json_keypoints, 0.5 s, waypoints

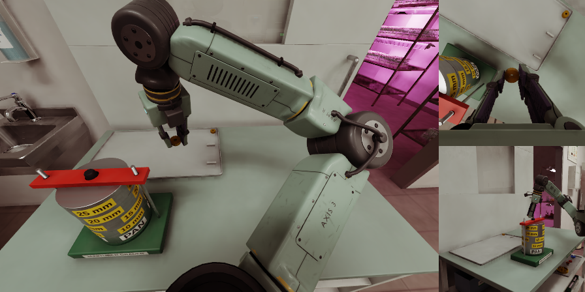R 577 97 236, 29 8 -95, 50 -86 8, 26. Base. Head -3 40. Camera 241 -4 489, 77 -4 -64, -5 -100 0
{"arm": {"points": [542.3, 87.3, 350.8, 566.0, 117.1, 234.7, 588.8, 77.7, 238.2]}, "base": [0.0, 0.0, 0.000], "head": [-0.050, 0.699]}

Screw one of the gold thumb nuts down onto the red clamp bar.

{"arm": {"points": [467.6, 114.0, 406.3, 470.9, 124.9, 286.4, 487.4, 113.2, 287.5]}, "head": [-0.052, 0.698]}
